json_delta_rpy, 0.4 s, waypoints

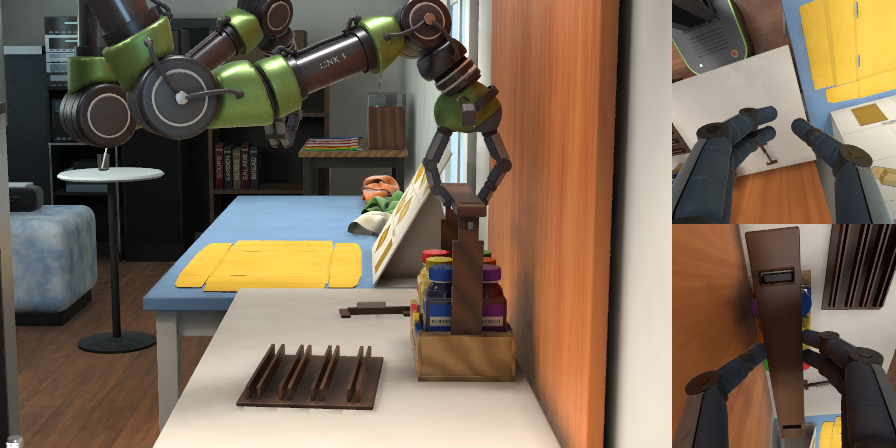R 618 -32 241, -2 1 -100, -100 -1 2, 32, tips 0 -25 145, 12 24 146, -12 24 146. L 339 436 284, 0 0 -100, 38 93 0, 15, tips 0 16 145, 12 -15 146, -12 -15 146. Base. Camera 475 -1487 425, -2 99 -15, 100 2 0

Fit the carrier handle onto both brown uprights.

{"right": {"position": {"x": -3.4, "y": 1.5, "z": -2.1}, "rotation": {"roll": 0.4, "pitch": -0.3, "yaw": -0.4}, "grip": 0.14, "thumb": {"thumb_x": 0.0, "thumb_y": 19.6, "thumb_z": -6.4}, "index": {"index_x": 0.0, "index_y": -18.5, "index_z": -6.0}, "middle": {"middle_x": 0.0, "middle_y": -18.5, "middle_z": -6.0}}, "left": {"position": {"x": 0.1, "y": 0.2, "z": -0.1}, "thumb": {"thumb_x": 0.0, "thumb_y": 0.3, "thumb_z": 0.1}, "index": {"index_x": 0.0, "index_y": -0.3, "index_z": 0.1}, "middle": {"middle_x": 0.0, "middle_y": -0.1, "middle_z": 0.0}}, "base": {"forward": 0.1, "left": -0.2, "turn_left": 0.0}}
